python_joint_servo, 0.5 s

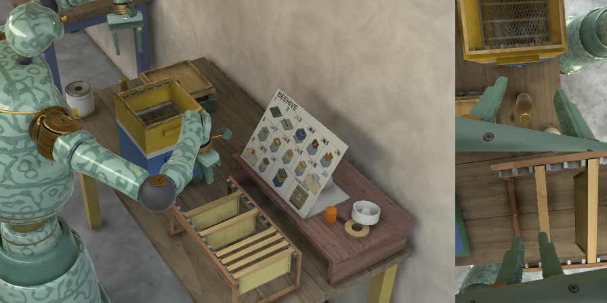R joints 81 67 -75 116 108 -101 72, 472 -320 248, 15 2 -99, 12 -99 0, 20. L joints 98 51 -69 100 151 -121 -12, 480 208 400, -11 -34 -94, -96 29 0, 62. Torso joints 271. Base. Camera -294 -1726 1664, 39 66 -64, 86 -51 0
right.servo_j([1.416, 1.172, -1.313, 2.025, 1.878, -1.766, 1.263])
right.gripper.move(0.020)
left.servo_j([1.710, 0.882, -1.199, 1.745, 2.636, -2.112, -0.206])
left.gripper.move(0.062)
torso.move(0.271)
base.move(0.000, 0.000, 0.000)

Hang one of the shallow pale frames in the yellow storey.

right.servo_j([1.386, 1.198, -1.314, 1.982, 1.825, -1.718, 1.302])
left.servo_j([1.643, 1.049, -1.095, 1.824, 2.587, -1.859, -0.117])
